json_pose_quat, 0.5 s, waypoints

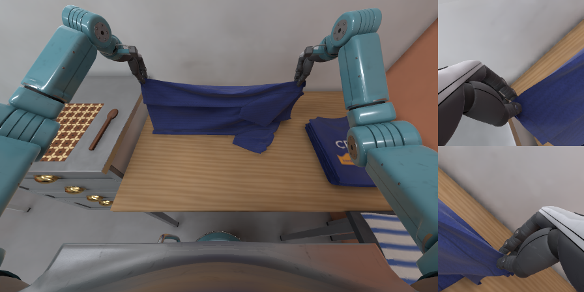R 671 -306 1043, 0 0 -100, 100 -1 0, 1, tips 15 32 125, 21 48 125, 3 48 125. L 673 298 1042, -1 0 -100, -100 0 1, 0, tips 17 -46 122, 21 -58 126, 3 -50 123. Base. Head 0 55. Camera 137 0 1361, 57 0 -82, 0 -100 0
{"right": {"position": [0.671, -0.306, 1.043], "rotation": [0.001, 0.709, 0.705, 0.000], "gripper": 0.001, "thumb": [0.015, 0.032, 0.125], "index": [0.021, 0.048, 0.125], "middle": [0.003, 0.048, 0.125]}, "left": {"position": [0.673, 0.298, 1.042], "rotation": [0.002, 0.707, -0.707, -0.004], "gripper": 0.000, "thumb": [0.017, -0.046, 0.122], "index": [0.021, -0.058, 0.126], "middle": [0.003, -0.050, 0.123]}, "base": [0.000, 0.000, 0.000], "head": [0.001, 0.959]}

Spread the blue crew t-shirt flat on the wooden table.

{"right": {"position": [0.673, -0.307, 1.045], "gripper": 0.000, "thumb": [0.020, 0.071, 0.106], "index": [0.018, 0.023, 0.111], "middle": [0.006, 0.036, 0.118]}, "left": {"position": [0.675, 0.299, 1.042], "thumb": [0.020, -0.072, 0.107], "index": [0.020, -0.031, 0.113], "middle": [0.005, -0.042, 0.119]}}
